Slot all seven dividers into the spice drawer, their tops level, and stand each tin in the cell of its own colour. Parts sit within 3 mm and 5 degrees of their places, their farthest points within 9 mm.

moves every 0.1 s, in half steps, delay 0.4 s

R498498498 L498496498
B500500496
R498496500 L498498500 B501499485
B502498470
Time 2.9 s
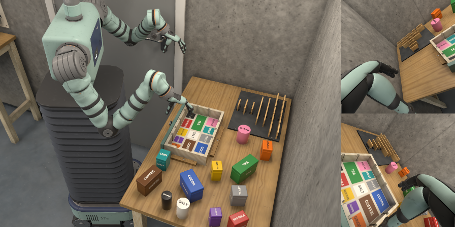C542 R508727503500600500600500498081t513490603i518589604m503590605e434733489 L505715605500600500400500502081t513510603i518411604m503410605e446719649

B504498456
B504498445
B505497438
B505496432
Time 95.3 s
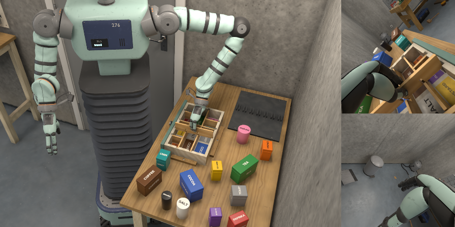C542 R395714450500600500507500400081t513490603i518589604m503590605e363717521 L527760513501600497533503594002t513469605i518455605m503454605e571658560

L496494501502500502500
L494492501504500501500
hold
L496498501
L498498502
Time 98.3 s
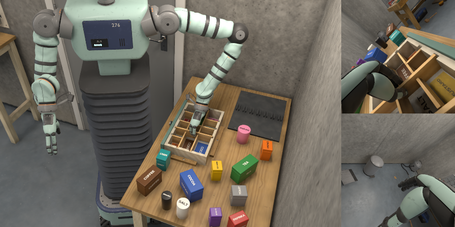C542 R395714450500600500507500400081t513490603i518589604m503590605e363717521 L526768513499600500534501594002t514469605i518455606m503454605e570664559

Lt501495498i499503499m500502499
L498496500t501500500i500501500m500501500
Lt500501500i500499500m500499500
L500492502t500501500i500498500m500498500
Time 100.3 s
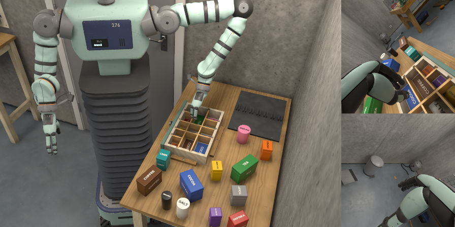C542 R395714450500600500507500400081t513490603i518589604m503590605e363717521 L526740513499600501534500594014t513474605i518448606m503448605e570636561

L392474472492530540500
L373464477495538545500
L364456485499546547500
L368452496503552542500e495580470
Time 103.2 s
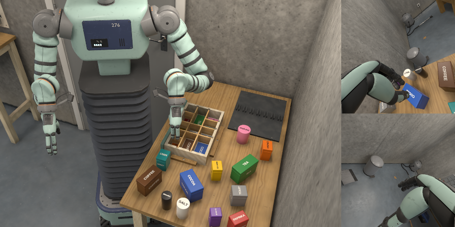C542 R395714450500600500507500400081t513490603i518589604m503590605e363717521 L502717462500600500493500600014t513474605i518448606m503448605e535710539

B501497530
B501497535
B501496541
B501495546
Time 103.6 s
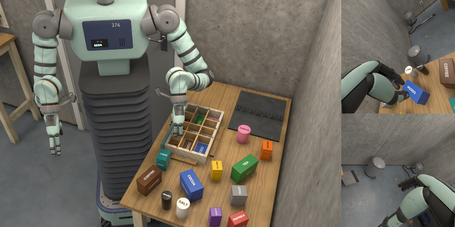C542 R399714448500600500511500401081t513490603i518589604m503590605e364717519 L505717465500600500489500599014t513474605i518448606m503448605e535710542

B501494551
B501494556
B501494561
B502493565
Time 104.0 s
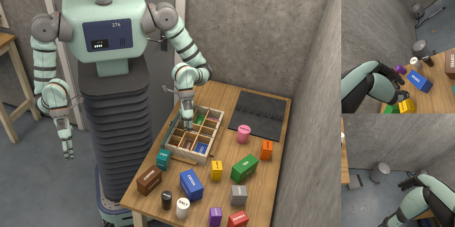C542 R411714444500600500523500403081t513490603i518589604m503590605e368717510 L514717473500600500477500597014t513474605i518448606m503448605e535710552

B502493568
B502493571
B502492574
B502492577
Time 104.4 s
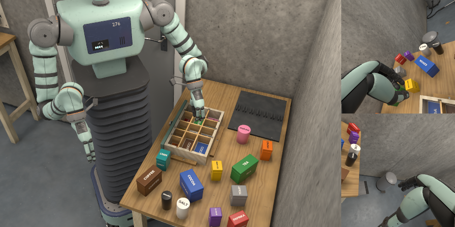C542 R429714441500600500540500408081t513490603i518589604m503590605e375717499 L526716488500600500460500592014t513474605i518448606m503448605e533710569

B502492579
B502491581
B502491582
B502491582
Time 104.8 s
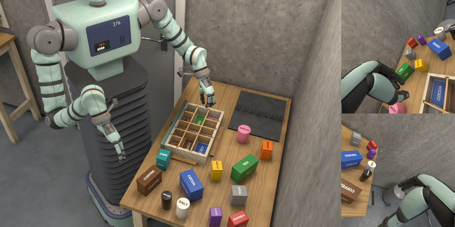C542 R453714441500600500559500420081t513490603i518589604m503590605e386717486 L537717509500600500440500580014t513474605i518448606m503448605e525710589

B502491582
B502492582
B503492582
B503491581
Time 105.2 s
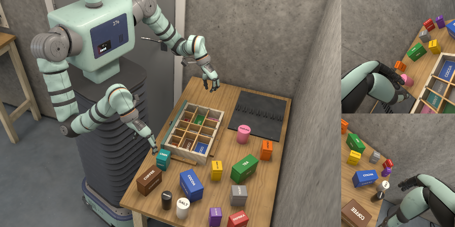C542 R478714448500600500578500437081t513490603i518589604m503590605e403717474 L542716534500600500422500563014t513474605i518448606m503448605e511710609

B502492579
B502492577
B502492575
B501493572
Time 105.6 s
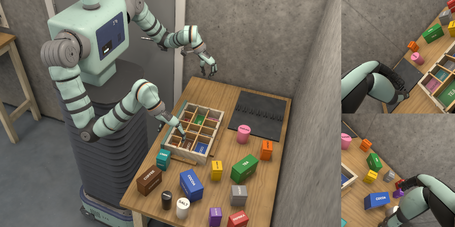C542 R502714461500600500591500459081t513490603i518589604m503590605e422717467 L542717561500600500409500541014t513474605i518448606m503448605e493710625

B501493569
B502493565
B502493561
B501494556
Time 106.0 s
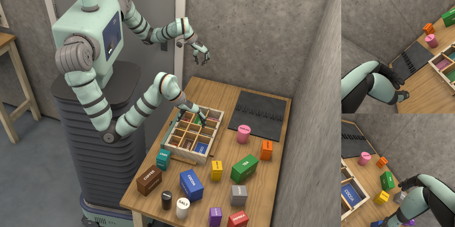C542 R520714478500600500598500482081t513490603i518589604m503590605e441717466 L535717585500600500402500518014t513474605i518448606m503448605e472710636

B501495552
B501495547
B501495541
B501496536
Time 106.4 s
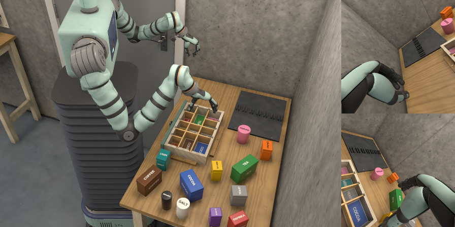C542 R532714496500600500600500502081t513490603i518589604m503590605e458717468 L525717603500600500400500498014t513474605i518448606m503448605e452710640

B501497531
B501498525
B500498519
B500499512
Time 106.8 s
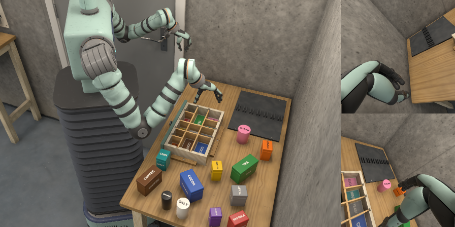C542 R537714509500600500599500516081t513490603i518589604m503590605e469717471 L516717615500600500401500484014t513474605i518448606m503448605e438710641

B500499506
hold
hold
hold
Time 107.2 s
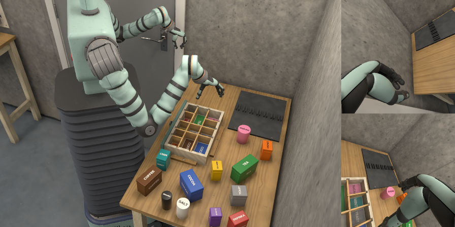C542 R540714516500600500597500523081t513490603i518589604m503590605e475717474 L511717620500600500403500477014t513474605i518448606m503448605e430710641

hold
hold
R498498498 L498498498
R498508498e492516515 L498508498e499506508
R498524498e486536537 L498524498e501516516
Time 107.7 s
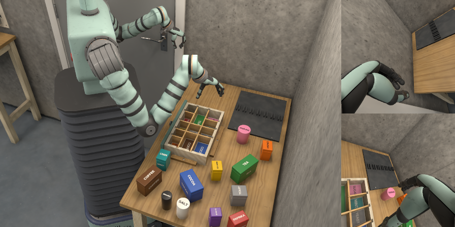C542 R540714517500600500597500523081t513490603i518589604m503590605e475717474 L510717620500600500403500477014t513474605i518448606m503448605e429710641

R498540500e483552545 L498538500e501528520
R498546500e481556546 L500546500e501532520
R500546500e481554548 L500546500e499532520
R498540498e480550554 L498540500e501528520
R498532498e484544565 L496530499e506524523
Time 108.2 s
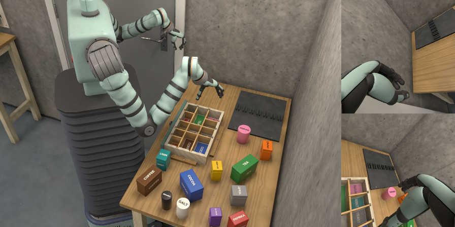C542 R540717517500600500597500523081t513490603i518589604m503590605e473721478 L510720620500600500403500476014t513474605i518448606m503448605e429711642

R498516498e488530577 L498516498e510514527
Re491510560 L498502498e507498521
L498494498
hold
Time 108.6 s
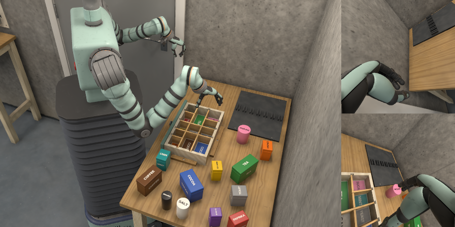C542 R540728517500600500597500523081t513490603i518589604m503590605e469733488 L511731620500600500403500476014t513474605i518448606m503448605e429718647

hold
hold
Rt500499500i500501500
Rt500495498i500506497m500503498
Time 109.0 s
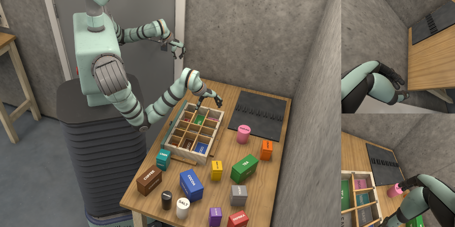C542 R540730517500600500597500523081t513490603i518589604m503590605e467737500 L511733621500600500403500477014t513474605i518448606m503448605e430720651

Rt498488493i500513492m500510494
Rt499483489i500517489m500515490
Rt500484488i500517488m500515490
Ri500512490m500511492
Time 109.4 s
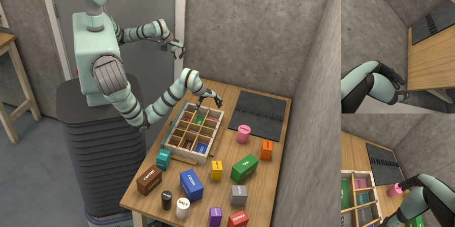C542 R540730517500600500597500523081t513490603i518589604m503590605e467737500 L510733620500600500403500477014t513474605i518448606m503448605e430719651

Ri500508492m500508494
Ri500504496
hold
R498500488t500504504i500492506m500494505
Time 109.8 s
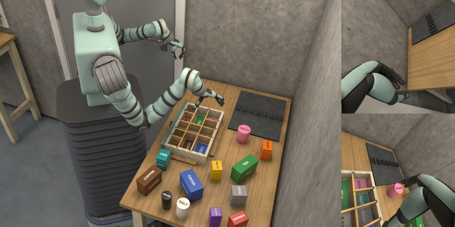C542 R540730517500600500597500523081t512474594i518603597m503603597e467737500 L510733620500600500403500477014t513474605i518448606m503448605e430719651

R499504468t500509507i500486510m500488509e501506465
R499508441t500511508i500486510m500488509e503512429
R498514413t500509506i500486508m500488508e501512392
R500518397t500506504i500487507m500488507e495504365
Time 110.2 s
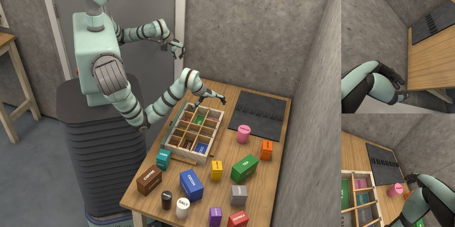C542 R540730517500600500597500523081t512469590i518611590m503611591e467737500 L510733620500600500403500477014t513474605i518448606m503448605e430719651

R499518391t500504502i500487505m500488505e485494367
R497518393t500504503i500489503m500487503e474492399
R498518395t500506503i500491501m500488501e468492428
R500518395t500507504i500489500m500488500e469490442
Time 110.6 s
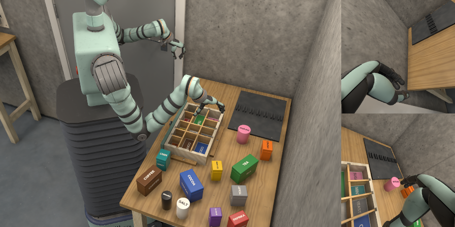C542 R540732508500600500597500523081t513478596i518598599m503600600e467739485 L510733621500600500403500477014t513474605i518448606m503448605e430719651

R500518395t500509503i500495500m500489500e470488450
R500518395500510500500t500512503i500496500m500496500e474492462
R498518395500528500500t500512502i500497500m500496500e477496479
R498518397498554500500t500511501e480504501
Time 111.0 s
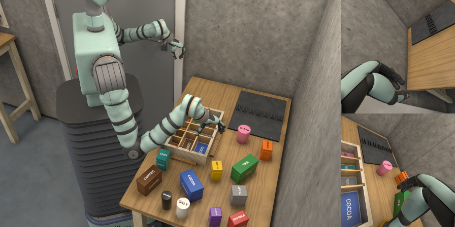C542 R540737481500600500597500524081t513485601i518581606m503583606e462737461 L510733620500600500403500477014t513474605i518448606m503448605e430719651

R499516403498580500500t500509500e492510526
R498516409498596500500t500506499
R498514411496604501500t500501500i500495500m500497500
R500514411496604501500t500497499i500499500m500499500
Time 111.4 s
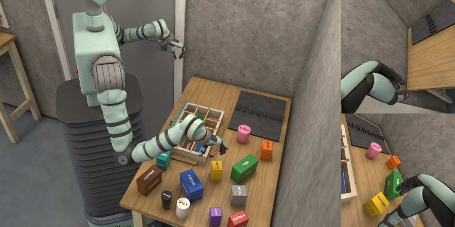C542 R540742457500600501599500514066t512496605i518575605m503574606e455735453 L510733620500600500403500477014t513474605i518448606m503448605e430719651

R500516411498604498500t500501500
R500518409496602499500t501510499i500495499m500497499
R500520409496596501500t500500499i500501500m500501500
R500524421498578500500t500500499
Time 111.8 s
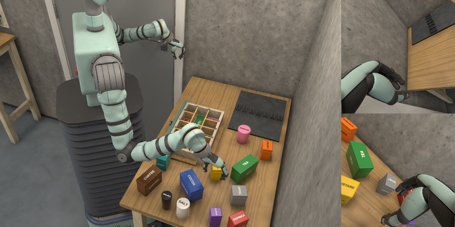C542 R540746436499600501585501448054t513506605i518572605m503572605e457737460 L510733620500600500403500477014t513474605i518448606m503448605e430719651

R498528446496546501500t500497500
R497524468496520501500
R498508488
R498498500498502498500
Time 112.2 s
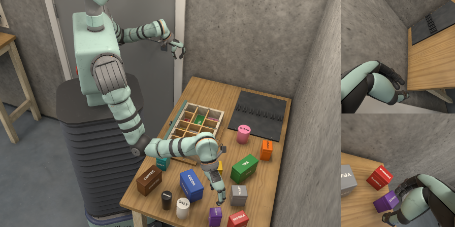C542 R540751415500600501526501403047t513510605i517568605m503570605e471735466 L511733620500600500403500477014t513474605i518448606m503448605e430719651

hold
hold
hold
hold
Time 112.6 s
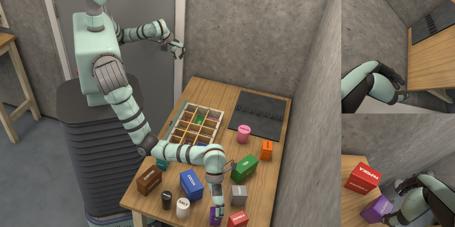C542 R540756406500600500504500400053t513506604i518572605m503572605e476733464 L510733620500600500403500477014t513474605i518448606m503448605e430719651

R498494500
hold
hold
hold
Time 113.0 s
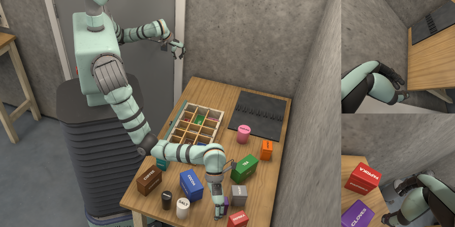C542 R540756407500600500504500400053t513507604i518572605m503572605e475733464 L510733620500600500403500477014t513474605i518448606m503448605e430719651

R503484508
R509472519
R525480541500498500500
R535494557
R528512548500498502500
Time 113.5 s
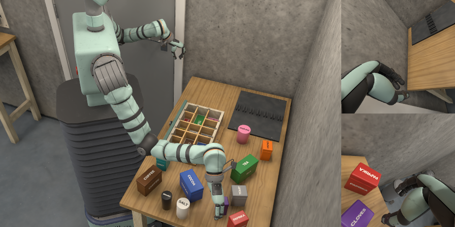C542 R540756407500600500504500400053t513507604i518572605m503572605e476733464 L510733620500600500403500477014t513474605i518448606m503448605e430719651

R517522528
R506516511
hold
hold
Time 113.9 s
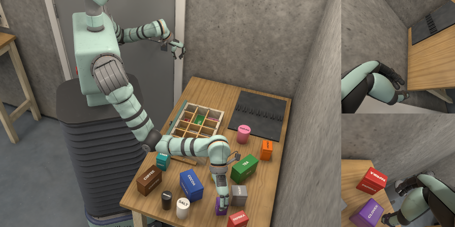C542 R544752413500600500505500400053t513507604i518572605m503572605e480732470 L510733620500600500403500476014t513474605i518448606m503448605e430719651

hold
R498514500
R498530500502500498500t500503500i500498500m500497500e486506488
R498532500t500505500i500496500m500495500
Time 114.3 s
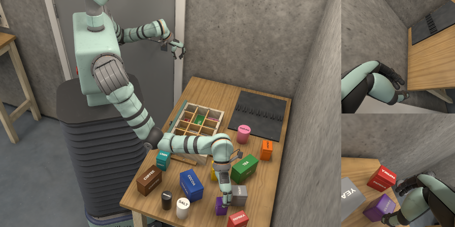C542 R548756419499600500506500400053t513507604i518572605m503572605e481732472 L510733620500600500403500477014t513474605i518448606m503448605e430719651

R498528498500500500500t500505500i500496500m500495500
R498516500t500501500i500499500m500499500
Rt500505500i500497500m500498500
R498498500t500501500i500498500
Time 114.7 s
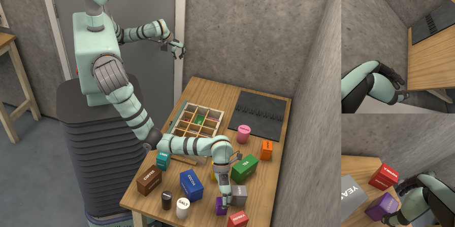C542 R548760419500600500506500400052t513507605i518572605m503572605e479733470 L510733620500600500403500477014t513474605i518448606m503448605e430719651

Rt500503500
Rt500507499i500495499m500496499
Rt500504500i500495500m500495500
Rt500504500i500495500m500495500
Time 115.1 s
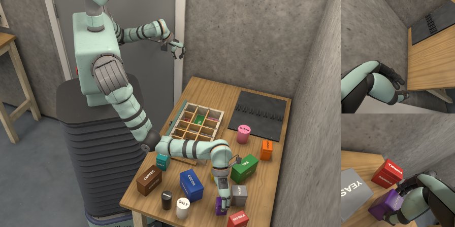C542 R548764419500600500505500400045t513511605i518568605m503568606e478733470 L510733620500600500403500477014t513474605i518448606m503448605e430719651

Rt499500500i500500501m500501500
Rt500506499i500498499m500500499
Rt501512498i500495499m500498499
Rt501514497i500492498m500496499
Rm500495499
